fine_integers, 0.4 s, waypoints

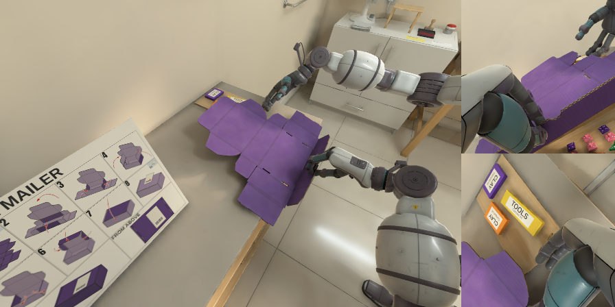R 883 -161 885, -1 97 -24, 58 -19 -79, 74, tips 21 11 153, 30 105 155, 6 105 155. L 602 51 846, 54 0 -84, -84 -2 -54, 0, tips 22 -50 152, 29 -68 154, 6 -68 153. Base. Camera 581 588 1416, 38 -56 -74, -82 -58 2
88291,-16104,88453,-17458,-5636,-4230,7432,2140,1062,15318,2965,10527,15488,606,10541,15452,60163,5069,84638,-19132,18825,-5596,0,2195,-5038,15185,2899,-6838,15365,636,-6829,15291,0,0,0

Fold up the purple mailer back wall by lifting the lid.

88283,-15444,88415,-17327,-5609,-4277,7438,2173,1037,15316,2968,10502,15489,603,10517,15449,60053,5240,84416,-18618,19435,-5789,0,2357,-6701,14517,2889,-5525,14844,619,-6450,15093,-7,3,4
